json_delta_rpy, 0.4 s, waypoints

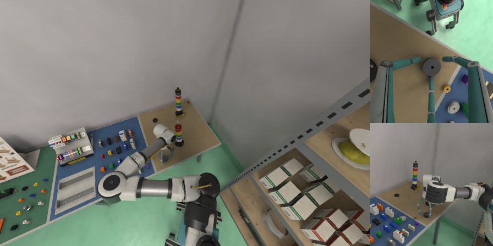R 378 -375 18, -3 22 -97, 78 62 11, 69, tips 0 -40 200, 36 20 200, -36 21 200. Base. Head -74 53. Camera 131 -77 948, 17 -58 -80, -96 -28 0

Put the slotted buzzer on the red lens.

{"arm": {"position": {"x": 0.1, "y": -0.1, "z": 0.0}, "grip": 0.27, "thumb": {"thumb_x": 0.0, "thumb_y": 12.6, "thumb_z": 0.0}, "index": {"index_x": -11.6, "index_y": -6.2, "index_z": 0.0}, "middle": {"middle_x": 10.3, "middle_y": -6.2, "middle_z": 0.0}}, "base": {"forward": 0.1, "left": -0.1, "turn_left": 0.0}}
